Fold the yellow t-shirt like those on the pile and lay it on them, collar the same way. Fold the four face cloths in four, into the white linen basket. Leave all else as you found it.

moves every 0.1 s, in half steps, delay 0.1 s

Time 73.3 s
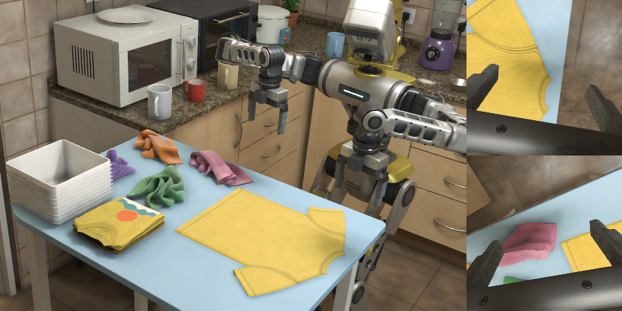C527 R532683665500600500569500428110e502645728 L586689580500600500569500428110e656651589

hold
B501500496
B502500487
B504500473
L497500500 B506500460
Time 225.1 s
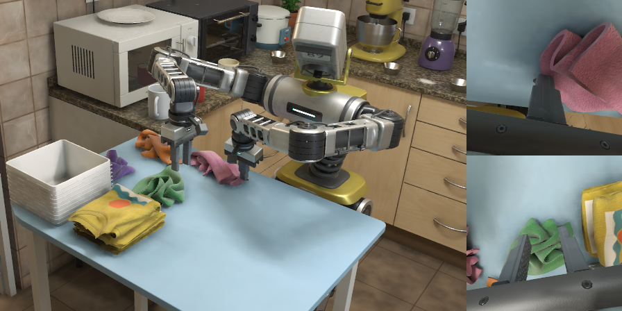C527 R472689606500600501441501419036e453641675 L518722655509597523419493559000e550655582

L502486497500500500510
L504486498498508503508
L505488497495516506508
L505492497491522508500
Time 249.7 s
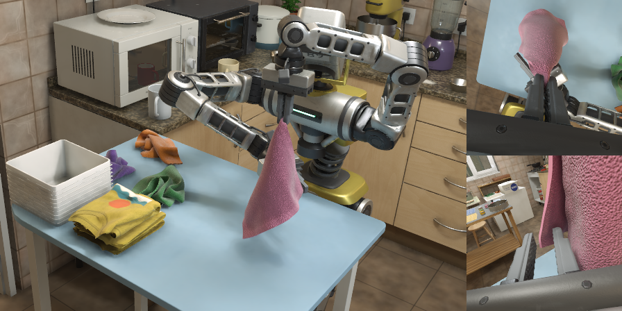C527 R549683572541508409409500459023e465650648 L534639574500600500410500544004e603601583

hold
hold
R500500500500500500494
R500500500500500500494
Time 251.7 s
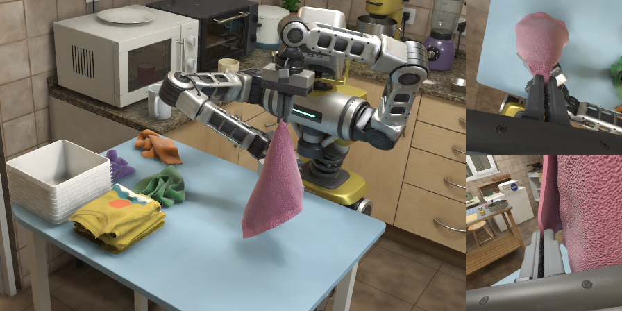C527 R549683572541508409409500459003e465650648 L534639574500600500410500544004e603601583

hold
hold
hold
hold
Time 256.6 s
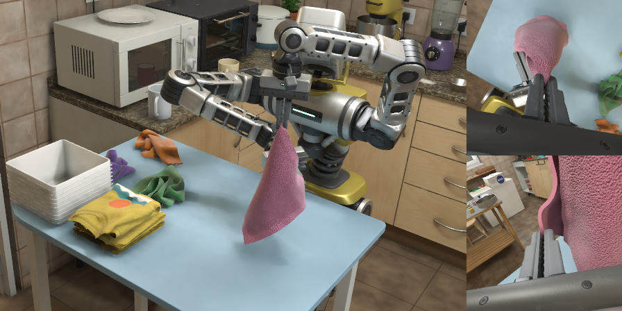C527 R549681573532520407405506468003e466648647 L533641571502600501402501519004e601601584

R502490504517512498500 L496510486501468498500e492508491
R502490504514512498500 L496510486502466497500e491512485
R502490504514512498500 L497510485502466497500
R502490504517512498500 L496510486501468498500
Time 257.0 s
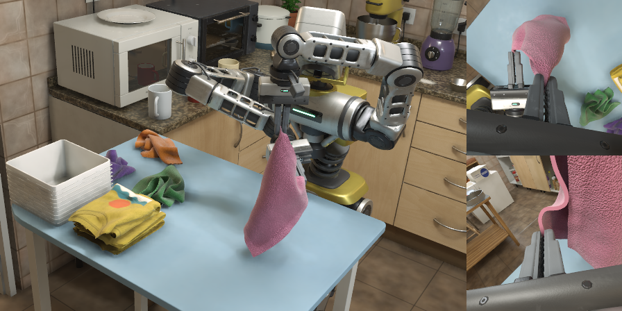C527 R550679574525530408403510477003e470640645 L532643568503600503400503496004e599602582

R502490504517512498500 L497510488500468497500
R502490504516512500500 L497508488500468497500
R501490506514512498500 L496508486500468497500
R501490506514512498500 L496510486501468496500e489510491
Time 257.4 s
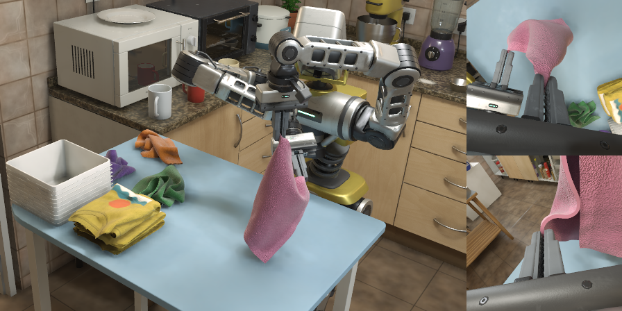C527 R550677575518540410402513486003e475633645 L531645566504600504403505475004e598603582

R502490504517512498500 L494510488501468496500e488514486
R502490504517512498500 L496510486501468496500
R502490504516512500500 L496510486500468497500
R502490504514512498500 L496510486500468497500
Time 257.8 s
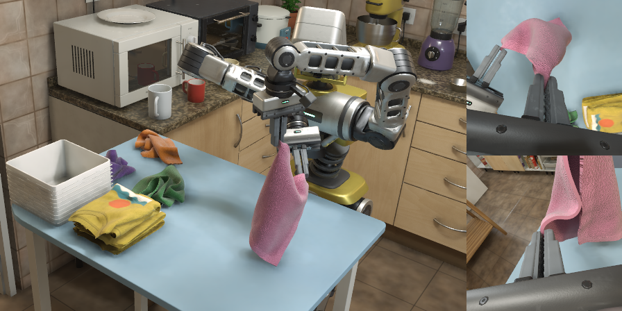C527 R550675576510551414401515498003e478627645 L530647562505600506413508451004e595605580

R500490503515512497500 L496510486500466497500
R502490504517512498500 L496510486501466496500e489510491
R502490504516512500500 L496510486501468496500e490514487
R502490504516512500500 L496510486501468496500
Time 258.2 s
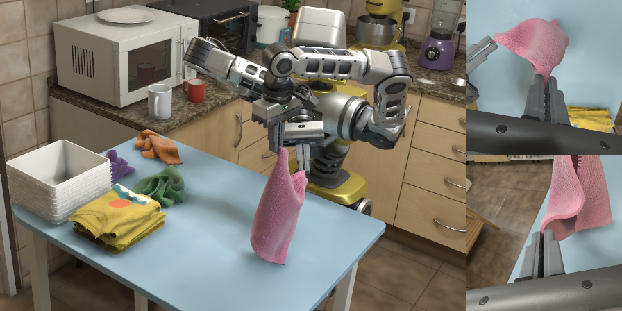C527 R551672577503560420402516508003e482623645 L529650559506599508427510432004e593606579

R502490504515512497500 L496510486501468496500
R501490506515512497500 L494510488499468494500
R501490506516512500500 L497510488498468496500e489510491
R502490504516512500500 L497510488498468496500e493516487
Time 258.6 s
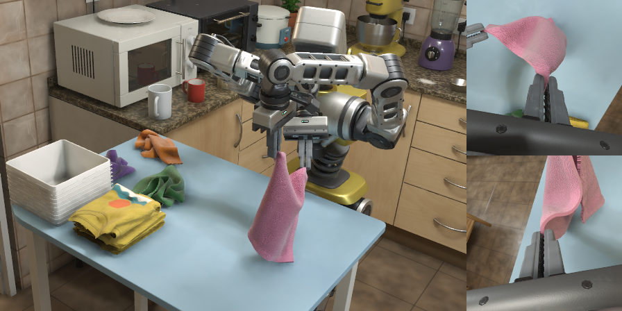C527 R551670578497569428403516519003e486620644 L528652557508599510445512417004e590608578

R502490504516512500500 L497510485501468496500e490514490
R500490503514512498500 L497510485499468494500
R502490504515512497500 L496510486499468494500
R502490504517512498500 L494510488499468494500
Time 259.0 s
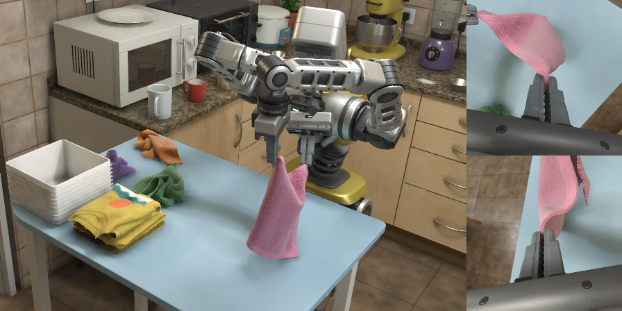C527 R551668579492577436405514529003e489619643 L527654554509599511467513407004e588610576

R502490504516512500500 L496510486499468494500
R502490504514512498500 L496510486499468494500
R501490506514512498500e511514483 L496510486499468494500
R501490506517512498500e509526476 L496510486499468494500
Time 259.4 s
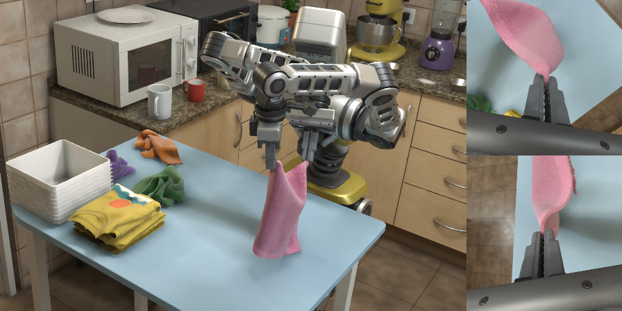C527 R552666580488584447409511539003e493618641 L527656551510599513490514402004e585612576

R500492503517512498500e512524476 L496510486498468493500
R502490504516512500500e515510484 L497510488498468493500
R502490504514512498500e517504488 L496510489498468493500
R502490504514512498500e518508487 L496510486499468494500
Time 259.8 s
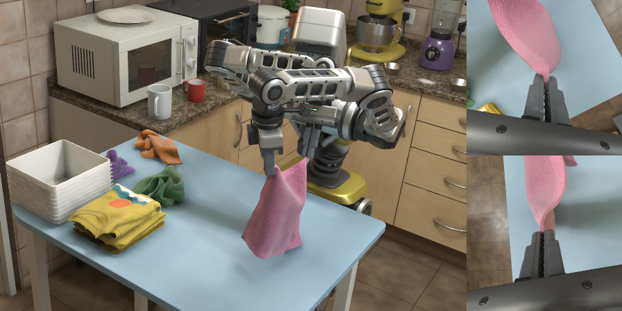C527 R552664581484590458412507548003e496622637 L526658548511598514513513402004e582614576

R502492504517512498500 L496510486499468494500
R502492504517512498500 L496510486499468494500
R502490504514512498500 L496508489497472495500
R502492504510508500500e517492501 L498506493498482496500
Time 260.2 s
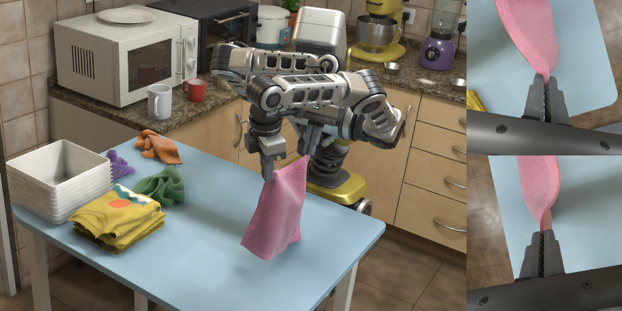C527 R552662582483594469417503555003e500623634 L525660545512598516533512406004e578617575

R500494503507506501500e512488504
L501500498500496500500
hold
hold
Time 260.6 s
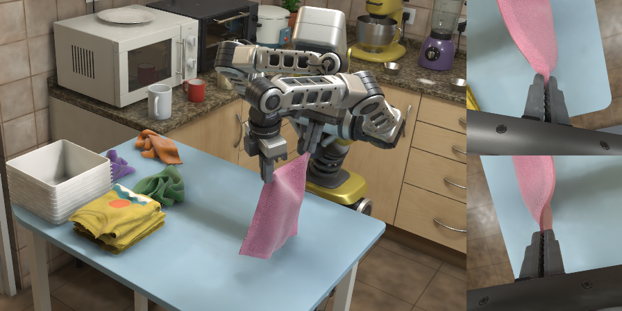C527 R552661582482595475419500559003e503621635 L525661544512598516542510410004e577618575

hold
hold
hold
hold
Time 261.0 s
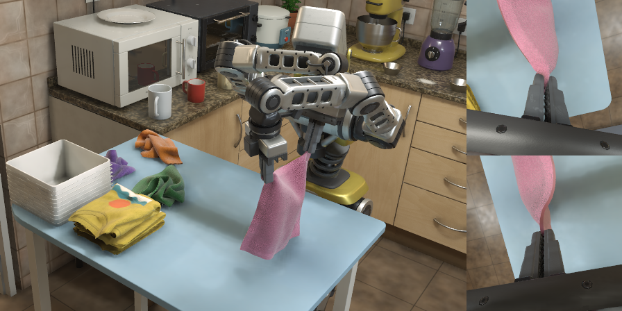C527 R552661582482595475419500559003e503621635 L525661544512598516541510410004e577618575

hold
hold
hold
hold
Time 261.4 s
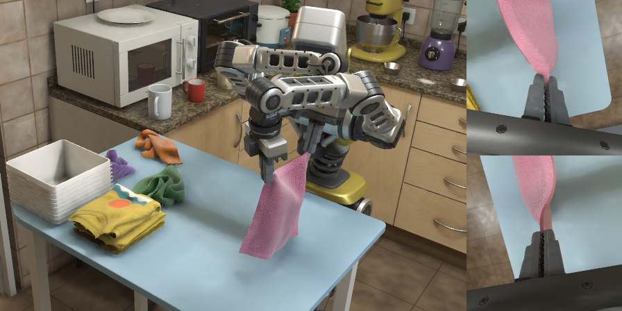C527 R552661582482595475419500559003e503621635 L525661544512598516541510410004e577618575

hold
hold
hold
hold
